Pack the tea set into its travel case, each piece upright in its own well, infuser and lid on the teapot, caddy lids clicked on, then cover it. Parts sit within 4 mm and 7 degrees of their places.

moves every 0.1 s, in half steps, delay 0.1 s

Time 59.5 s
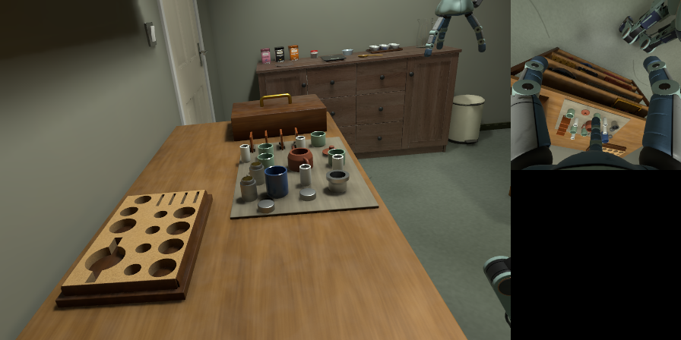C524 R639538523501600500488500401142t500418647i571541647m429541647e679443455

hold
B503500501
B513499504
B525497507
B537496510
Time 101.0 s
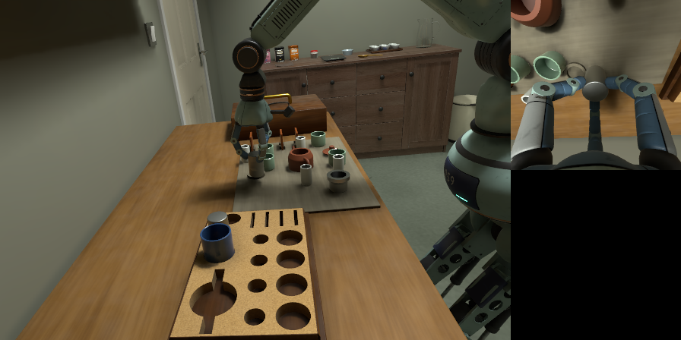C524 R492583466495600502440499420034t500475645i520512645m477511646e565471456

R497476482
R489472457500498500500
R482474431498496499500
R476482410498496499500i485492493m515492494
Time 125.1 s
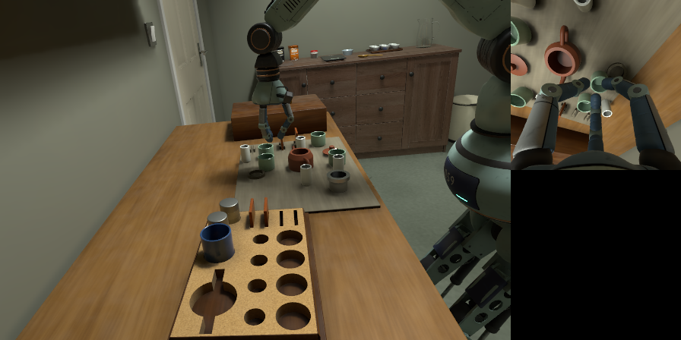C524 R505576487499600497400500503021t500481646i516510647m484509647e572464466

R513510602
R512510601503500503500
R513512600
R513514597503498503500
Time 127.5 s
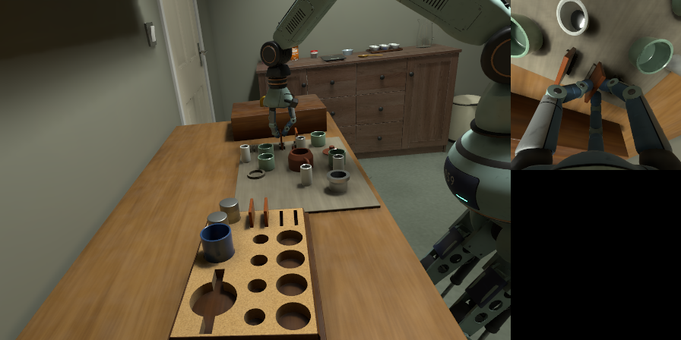C524 R510590528497600500400497502008t500487647i510507648m490506648e569477487

Ri494496499m499500499
R500498500t500506498i494496496m506496497
R500484500t500513495i490493492m513492494
R500468494t500517491i486490488m518489489
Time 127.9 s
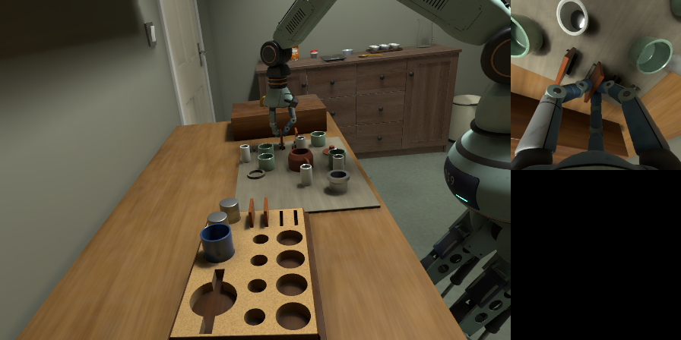C524 R510589528497600500400497502003t500487647i505505646m493505646e569476487

R499458470t500516491i485489488
R496456442t500515492m516489489
R494462417
R493472403500502500500
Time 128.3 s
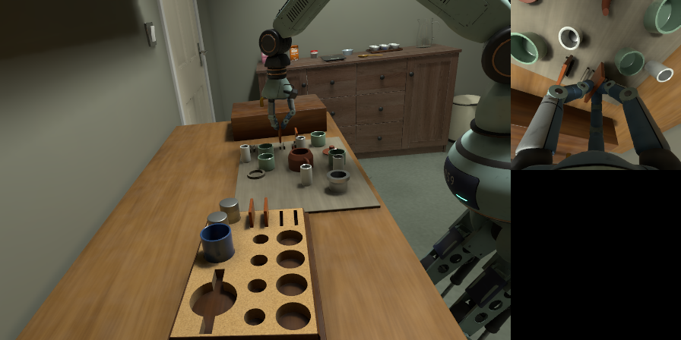C524 R509580517496600501400496501002t500488647i505505646m494505646e572469479

R494478398
R494482398
R494486396
R494488396497502500500
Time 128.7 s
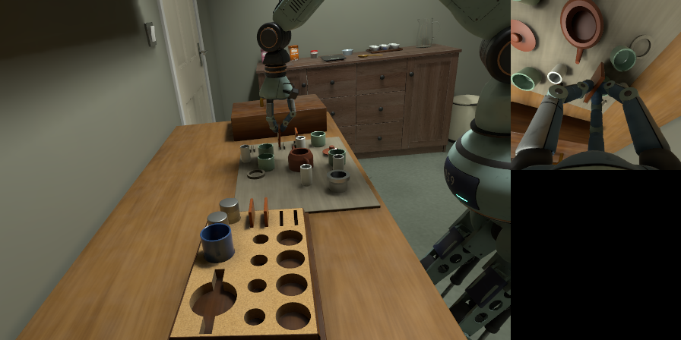C524 R508576494496600501400496502002t500488647i505505646m494505646e575462467

R494490396
R494492396
R494492396499500502500
R492494397
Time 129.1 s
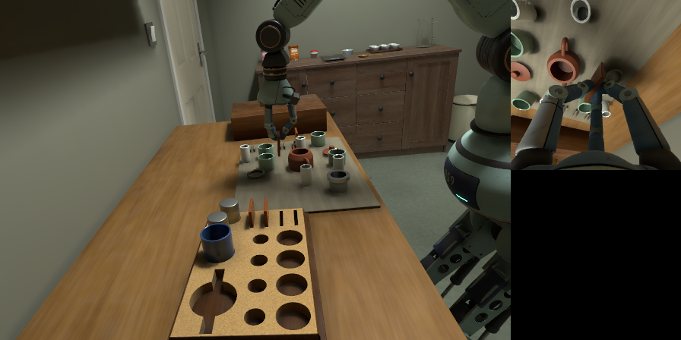C524 R507574471495600501400495504002t500488647i505505646m494505646e577459458

R492496397
R495500397498502499500
R496500395
R493500393499502502500
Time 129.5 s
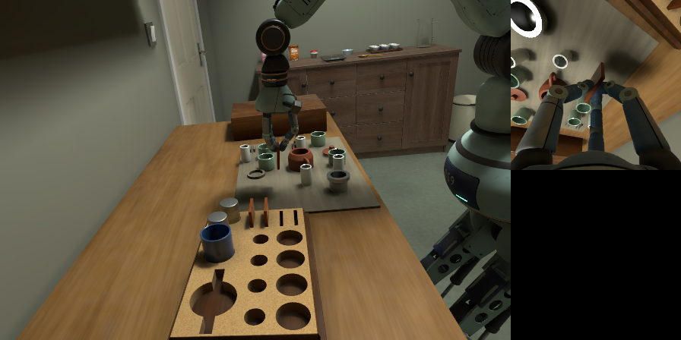C524 R505574448496600501400496504002t500488647i505505646m494505646e576459449

R494504396
R494506396
R494510396
R494512398497502500500
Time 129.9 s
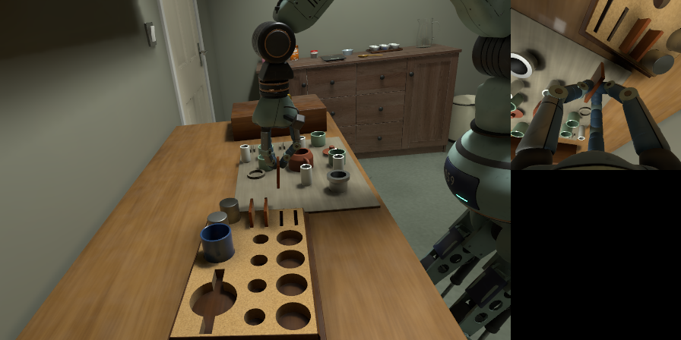C524 R504575425495600501400495505002t500488647i505505646m494505646e574461440

R495516412
R497520429
R498524456
R499522476
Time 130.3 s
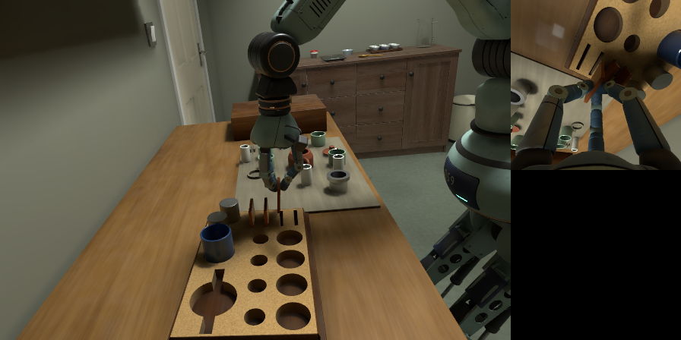C524 R503579410495600500400495506002t500488647i505505646m494505646e571465433

R501512490
R500504497
hold
hold
R499502502505500491500
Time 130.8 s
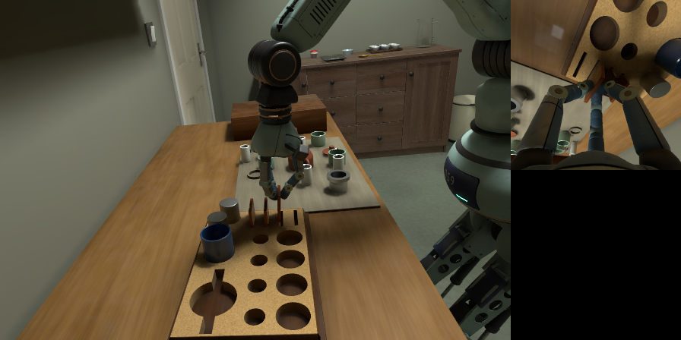C524 R503581408495600500400495506002t500488647i505505646m494505646e571466432

R499504502508502484500
R497508500506502487500
R500510500
R500512500
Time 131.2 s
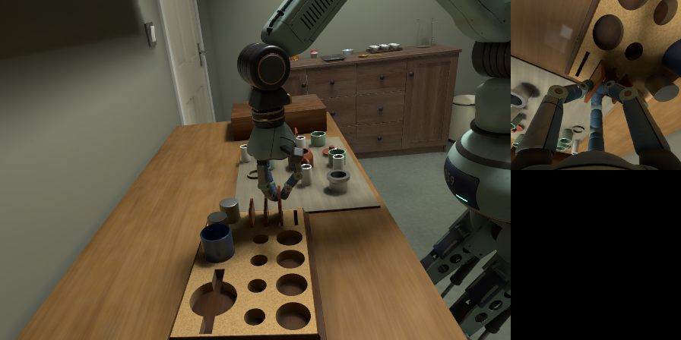C524 R503582409503600504400503507002t500488647i505505646m494505646e567470430

R500518500
R500522500
R500520500
R500516500
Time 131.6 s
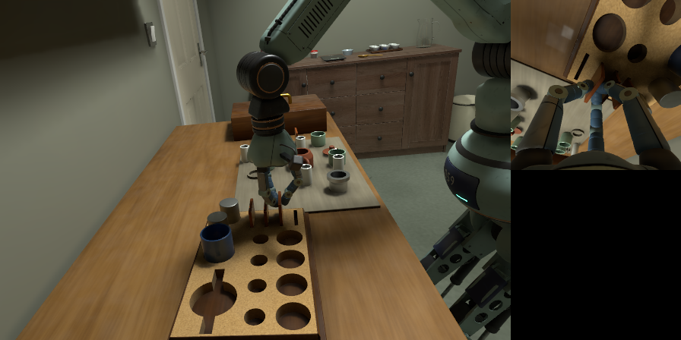C524 R503586409503600504400503507002t500488647i505505646m494505646e565472430

R500514500
hold
hold
R502502501
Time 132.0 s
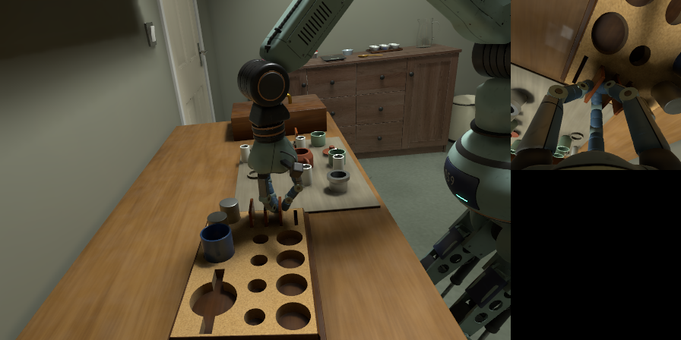C524 R503588409503600504400503507002t500488647i505505646m494505646e565473430

hold
Rt500511494i488492492m512492492
Rt500504499i496497498m504497498
Rt500499500i501500500m499500500
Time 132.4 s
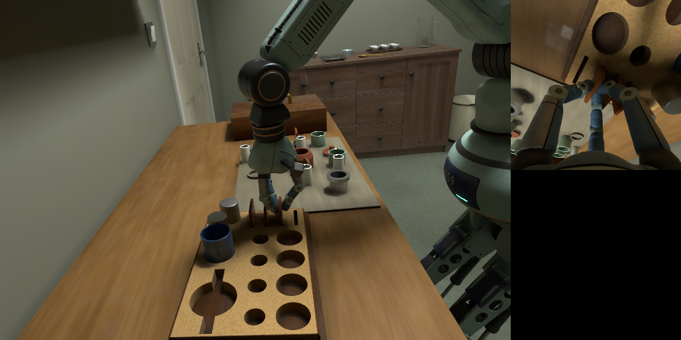C524 R503588409503600504400503507002t500488647i506505646m494505646e565473430

Rt500497500i503502500m497501500
Rt500495499i504502499m496502499
Rt500495499i506503500m494502500
Rt500497500i506502501m494502501
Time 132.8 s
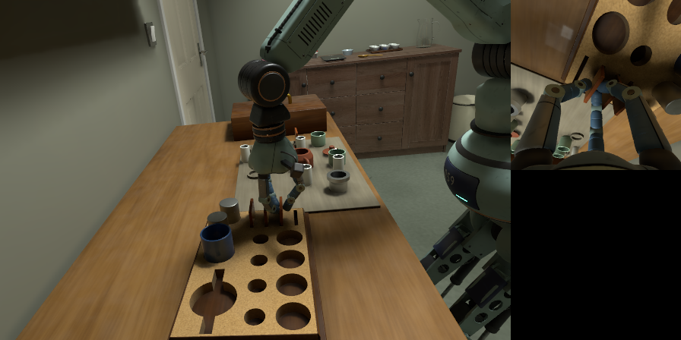C524 R503588409503600504400503507012t500482647i510507646m490507645e565473430

Rt500501500
R500498500
R500486500
R500470506
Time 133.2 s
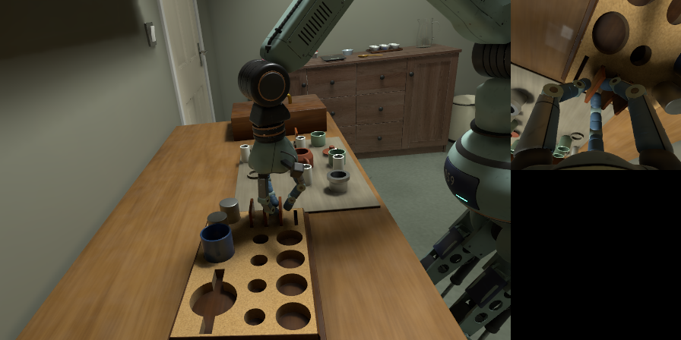C524 R503587409503600504400503507016t500483647i514508647m486508646e565472430

R504454527
R507446550
R512452576500498500500
R515464591500498503500t500498500i502501500m498501500
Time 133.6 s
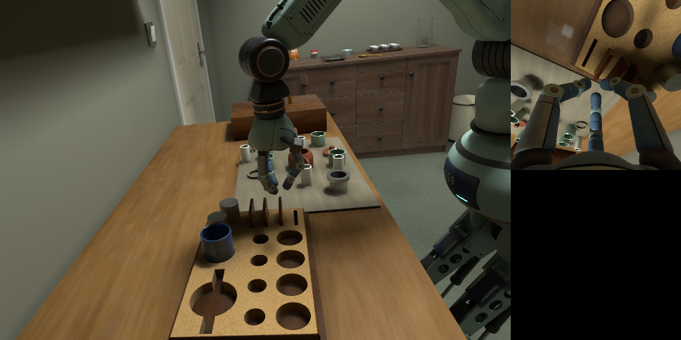C524 R504577419503600504400503506016t500483647i514508647m486508646e571465436

R516474599
R516482602i502501500m498501500
R515488604500498500500
R516494605
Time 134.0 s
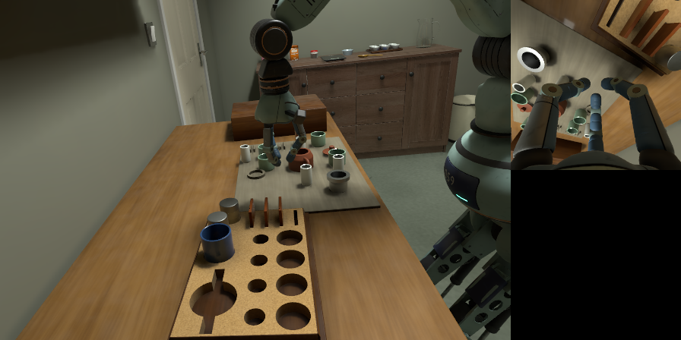C524 R508573441501600503400501505021t500482647i516509647m484509646e576459446

R519498605499498502500
R516500602
R516500605502500501500
R516504605502500501500
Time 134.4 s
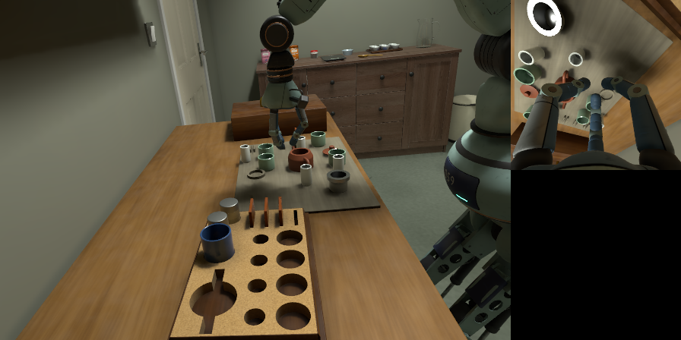C524 R512573464500600502400500505021t500482647i516509647m484509646e579457454

R518506603500498503500
R518508603
R518510603
R518512603502498501500
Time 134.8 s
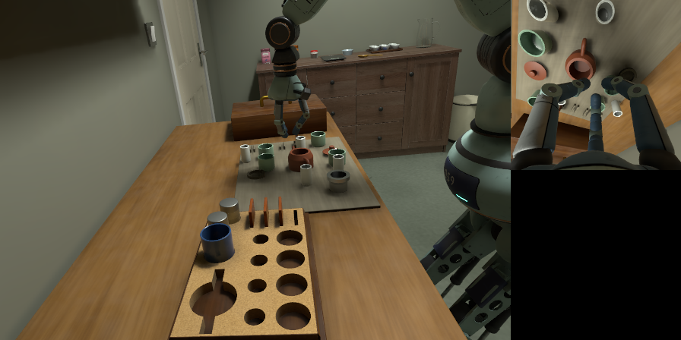C524 R516574486499600501400499504021t500482647i516509647m484509646e580457463

R518514603
R518514603
R518518603499500502500
R516520599
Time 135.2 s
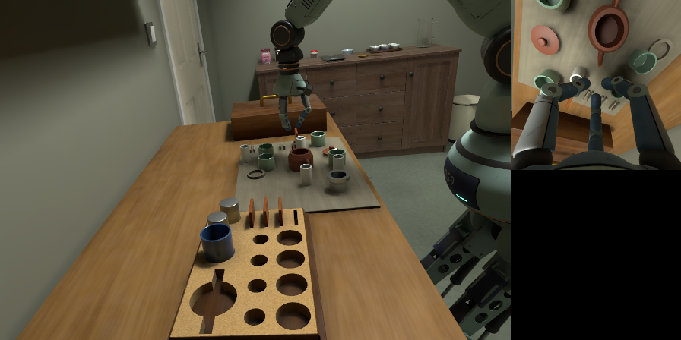C524 R520578509498600500400498503021t500482647i516509647m484509646e579461474

R515520591502498501500
R514520580502498501500
R509520557
R505518535
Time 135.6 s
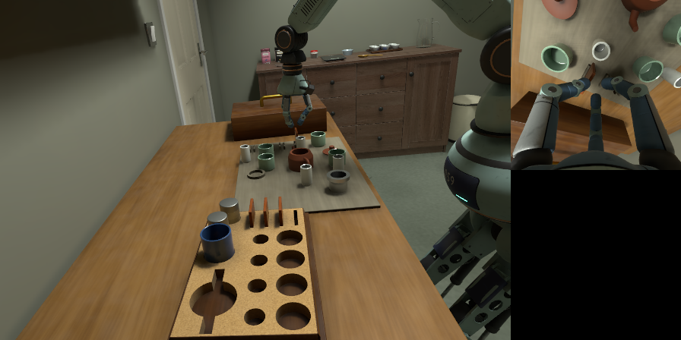C524 R522582526497600500400497502021t500482647i516509647m484509646e577466483

R503512515
hold
hold
hold
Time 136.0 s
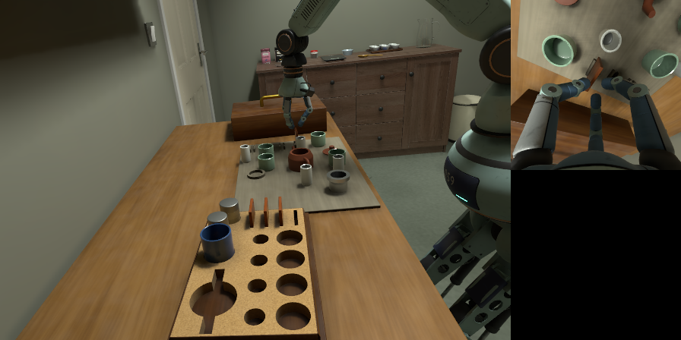C524 R523583528497600500400497502021t500482647i516509647m484509646e577467485

hold
hold
hold
hold
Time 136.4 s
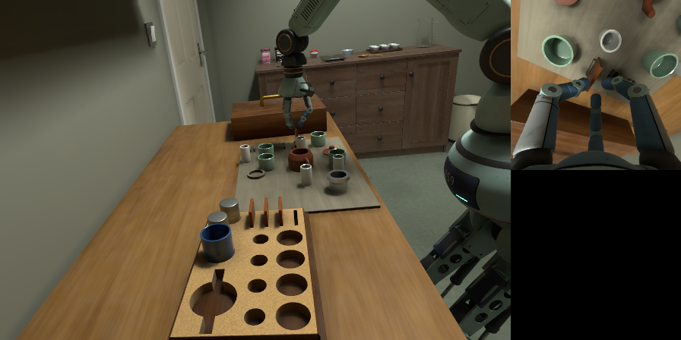C524 R523583528497600500400497502021t500482647i516509647m484509646e577467485

hold
hold
hold
hold
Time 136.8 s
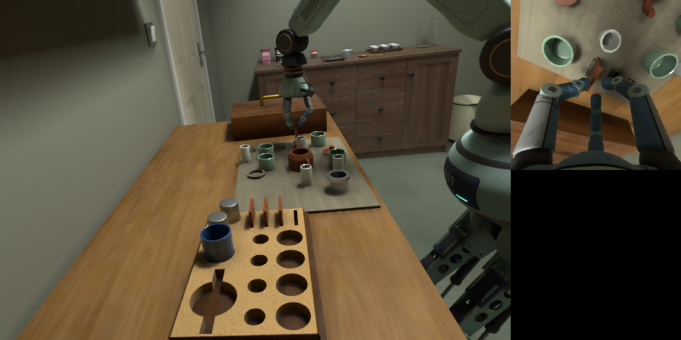C524 R523583528497600500400497502021t500482647i516509647m484509646e577467485

hold
hold
hold
R500510500
